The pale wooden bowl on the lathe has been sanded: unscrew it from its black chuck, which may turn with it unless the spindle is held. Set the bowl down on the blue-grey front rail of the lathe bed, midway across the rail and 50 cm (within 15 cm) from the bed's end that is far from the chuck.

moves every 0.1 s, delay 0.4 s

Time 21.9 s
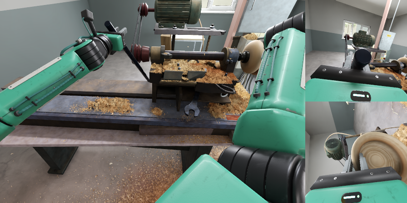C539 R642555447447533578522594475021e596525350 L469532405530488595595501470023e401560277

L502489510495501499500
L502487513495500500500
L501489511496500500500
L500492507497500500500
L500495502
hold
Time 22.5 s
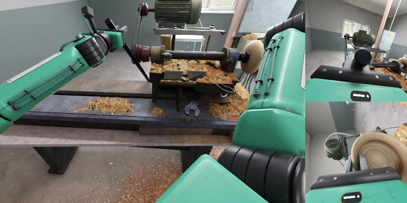C539 R643555447447533578522594475021e596525350 L470530408530491595595500469023e403554278

hold
L500497498499501499500
L500496500
L500494502
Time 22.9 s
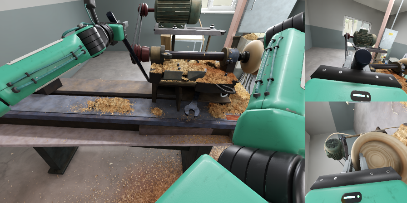C539 R642555447447533578522594475021e595525350 L470527412530494595595499470023e407546279

L500493504
hold
L502497503
L502498503
L502497504
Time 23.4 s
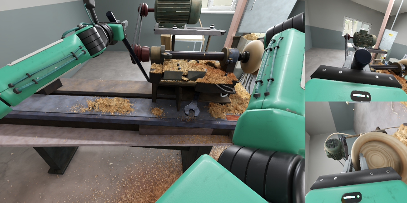C539 R642555447447533578522594475021e596525350 L469526412530493595595499470023e407547280

L503496505
hold
hold
hold
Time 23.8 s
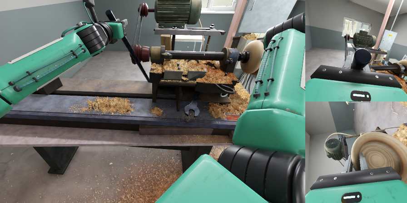C539 R643555447447533578522594475021e596526350 L469526413530492595595498470023e408546280

R498497493508499500500 L503498505
R498496488515499499500
R497496485520499499500
R497496483522499498500
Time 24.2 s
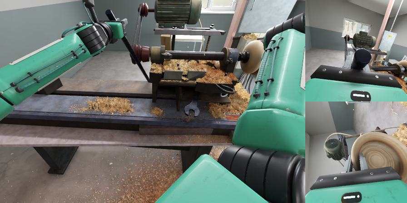C539 R643555448447534578522594475021e596526350 L469525413530491595595498470023e408547280

R497498481524499498500
R497499481525499498500 L504499505
R497501483523498498500 L504499505
R497501485520498498500 L504500505
